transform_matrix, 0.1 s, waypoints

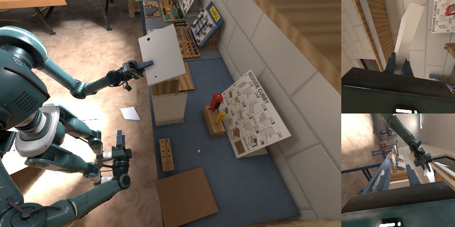R 423 -148 1029, 0 100 -2, -1 2 100, 42. L 607 105 1212, 93 -7 36, 36 39 -85, 16. Base. Camera 598 -487 1712, 9 53 -85, 99 -16 1
right matrix: -1.000 -0.011 -0.002 0.423 -0.002 0.017 1.000 -0.148 -0.011 1.000 -0.017 1.029; gripper: 0.042
left matrix: 0.082 0.355 0.931 0.607 -0.921 0.385 -0.065 0.105 -0.382 -0.852 0.359 1.212; gripper: 0.016
base: 0.000 0.000 0.000

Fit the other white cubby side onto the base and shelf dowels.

right matrix: -1.000 -0.025 -0.007 0.423 -0.007 0.015 1.000 -0.149 -0.025 1.000 -0.015 1.030
left matrix: 0.059 0.295 0.954 0.610 -0.947 0.319 -0.040 0.098 -0.316 -0.901 0.298 1.201; gripper: 0.000
